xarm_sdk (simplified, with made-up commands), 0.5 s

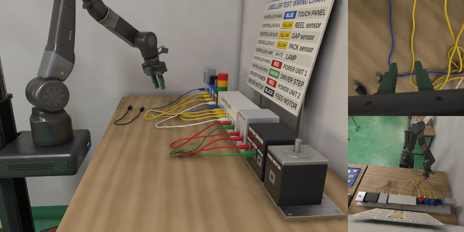R 472 287 975, 25 23 -94, 70 -71 1, 29. Base. Camera 455 -1025 1242, 6 95 -30, 100 -7 -1
arm.set_servo_cartesian([472.2, 286.6, 974.9, 179.4, -19.8, 44.9])
arm.set_gripper_position(224)
base.move(0.0, 0.0, 0.0)

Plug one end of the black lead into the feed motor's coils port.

arm.set_servo_cartesian([355.4, 300.9, 939.8, 179.8, -19.5, 71.5])
base.move(0.1, -0.1, 0.0)
